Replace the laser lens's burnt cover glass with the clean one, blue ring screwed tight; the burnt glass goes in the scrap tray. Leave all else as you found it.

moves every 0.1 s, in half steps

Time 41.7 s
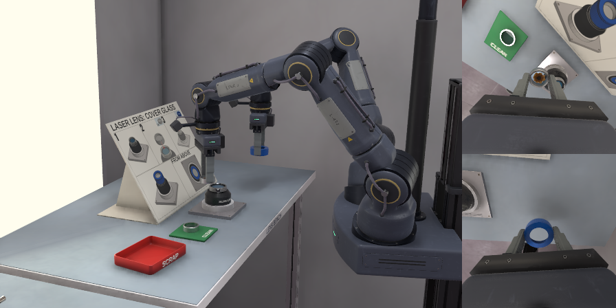C514 R522612694500600500520500598056e589530727 L483615625501600500472500596040e544533582

L454496385
L453498381
L453498381
L455500382
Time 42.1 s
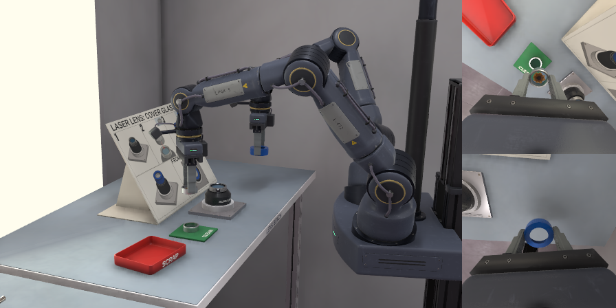C514 R522612694500600500520500598056e589529727 L472615601501600500472500596040e542535573

L454500385
L454500385
L454504385
L459518393
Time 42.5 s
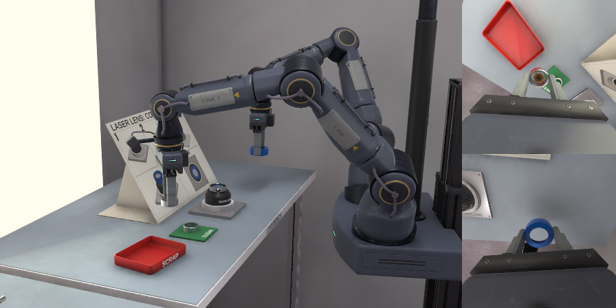C514 R522612694500600500520500598056e589529727 L462615577501600500472500596040e538540565

L464534407
L471554425
L480564452
L491560476
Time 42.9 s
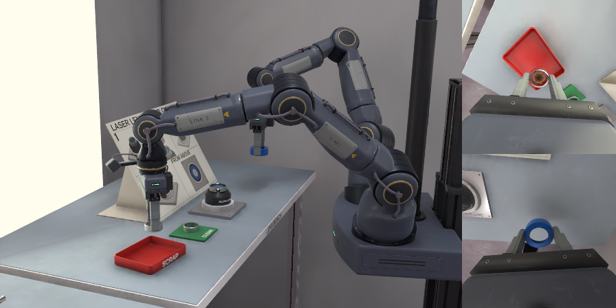C514 R522612694500600500520500598056e589529727 L456626561501600500472500596040e532549561

L497544491
L502522499
L503506501
hold
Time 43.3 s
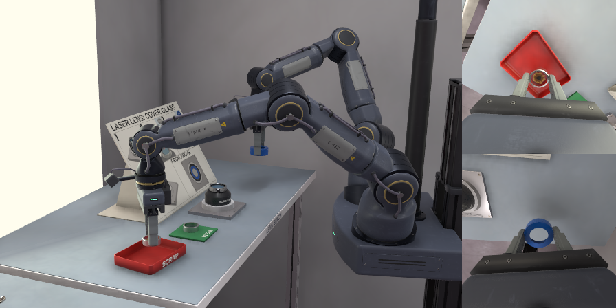C514 R522612694500600500520500598056e589529727 L455632560500600500472500596040e531551560

hold
L502510499
L502524499
L504536499
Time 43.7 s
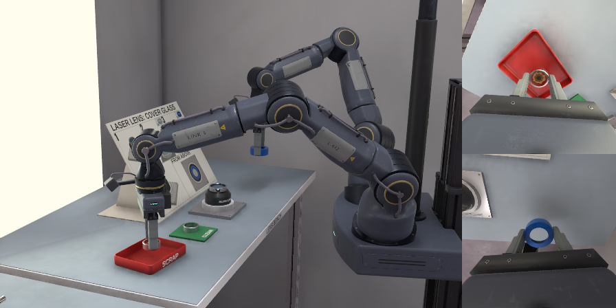C514 R522612694500600500520500598056e589529727 L455635560501600500472500596040e530552560

L503536501
L503526501
L503516501
L502506499
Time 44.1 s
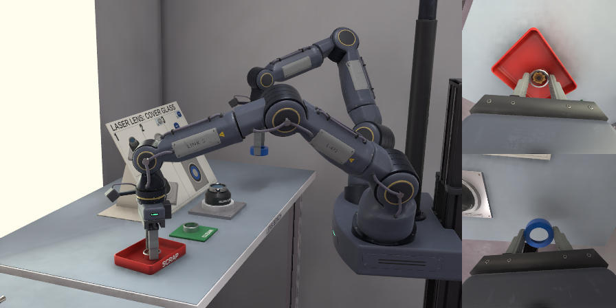C514 R522612694500600500520500598056e589529727 L455640560500600500472500596040e529554560

hold
hold
L502502499500500500520
hold
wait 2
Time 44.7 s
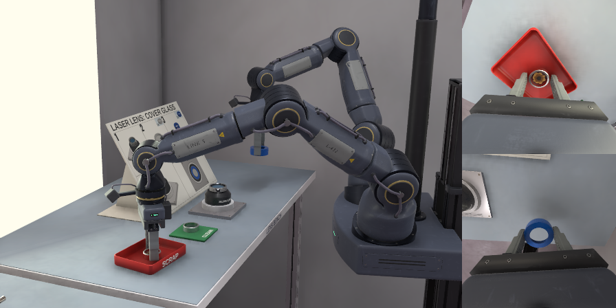C514 R522612694500600500520500598056e589530727 L455641560501600500472500596056e529555559

hold
hold
L503488501
L503474501
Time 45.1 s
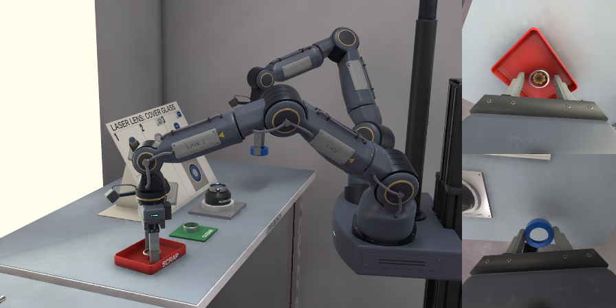C514 R522612694500600500520500598056e589529727 L455641560501600500472500596060e529554559

L503450503
L505426509
L513410523
L522408543
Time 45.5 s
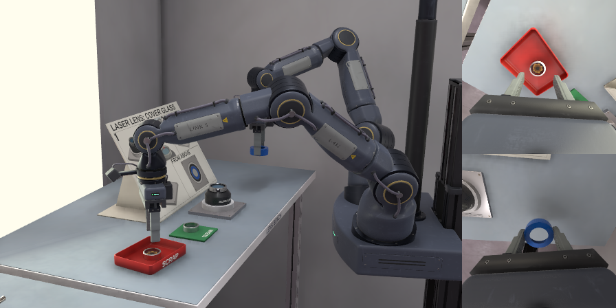C514 R522612694500600500520500598056e589529727 L456627562500600500472500596060e533548561

L533426569e532456518
L543446591e535454521
L550472603500500500500
L551494607
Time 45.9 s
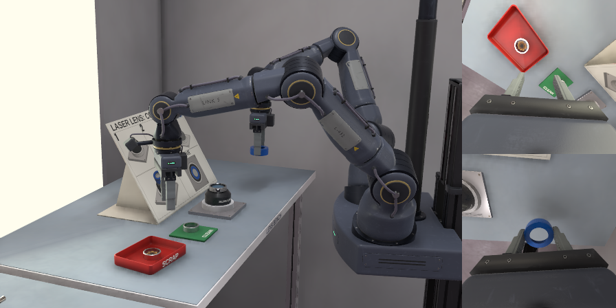C514 R522612694500600500520500598056e589529727 L464615579500600500472500596060e540539565

L549516599
L543536589
L534556571
L526572548
